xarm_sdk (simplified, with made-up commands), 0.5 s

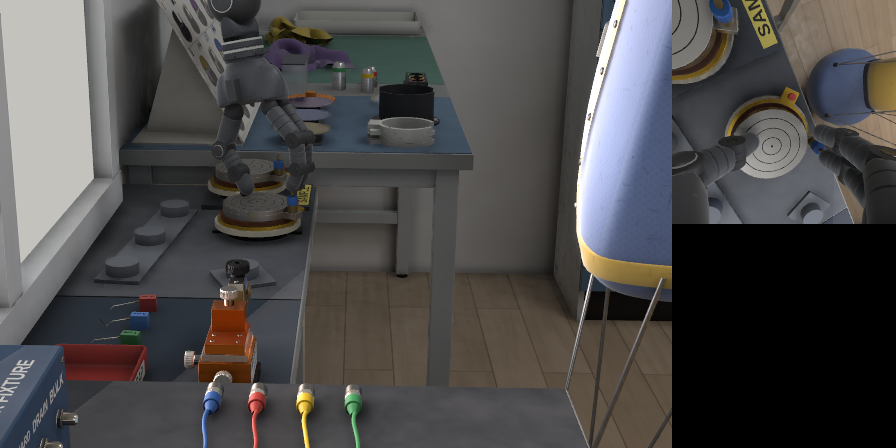R 615 -166 77, -21 11 -97, -93 29 23, 64, tips 0 -40 176, 15 42 178, -15 52 176. Camera 200 1361 512, 19 -93 -30, -98 -20 1
arm.set_servo_cartesian([614.8, -165.8, 76.5, 166.7, 2.4, -108.1])
arm.set_gripper_position(359)
arm.move_thumb(0.0, -39.6, 175.5)
arm.move_index(15.2, 42.3, 177.9)
arm.move_middle(-15.2, 52.2, 176.2)

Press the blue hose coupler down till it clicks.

arm.set_servo_cartesian([608.8, -165.6, 68.0, 167.7, 1.6, -108.4])
arm.set_gripper_position(296)
arm.move_thumb(0.0, -50.0, 178.0)
arm.move_index(15.2, 42.2, 178.0)
arm.move_middle(-15.2, 25.0, 178.7)
